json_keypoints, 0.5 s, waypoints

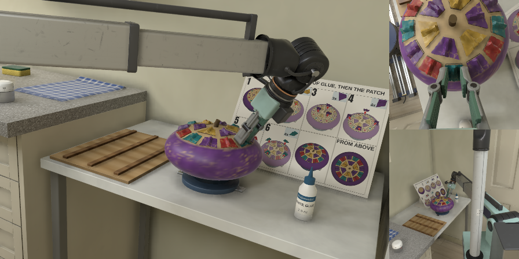R 830 334 952, -39 36 -85, 69 73 0, 20. Base. Camera 683 -514 1215, 3 96 -29, 100 -1 8
{"arm": {"points": [876.2, 290.9, 1053.7, 816.2, 319.5, 951.8, 843.6, 348.5, 951.7]}, "base": [0.0, 0.0, 0.000]}

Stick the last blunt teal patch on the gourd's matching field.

{"arm": {"points": [872.9, 294.3, 1080.6, 817.7, 319.1, 975.0, 844.9, 348.4, 975.3]}, "base": [-0.1, 0.1, 0.000]}
